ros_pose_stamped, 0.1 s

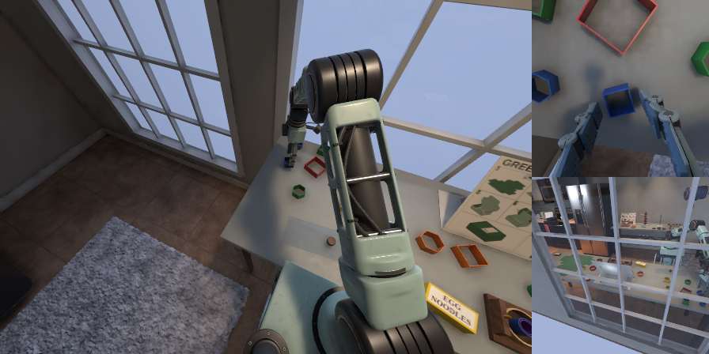R 544 298 66, -1 0 -100, -90 -44 1, 57. Base. Camera -15 165 710, 52 24 -82, 41 -91 0
pose: {position: {x: 0.5444, y: 0.2977, z: 0.0657}, orientation: {x: 0.848, y: -0.529, z: -0.005, w: 0.002}}
gripper: {position: 0.0574}
base: {forward: 0.0000, left: 0.0000, turn_left: 0.000}

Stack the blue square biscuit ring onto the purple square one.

pose: {position: {x: 0.5463, y: 0.3008, z: 0.0517}, orientation: {x: 0.851, y: -0.526, z: -0.005, w: 0.002}}
base: {forward: 0.0000, left: 0.0001, turn_left: 0.000}
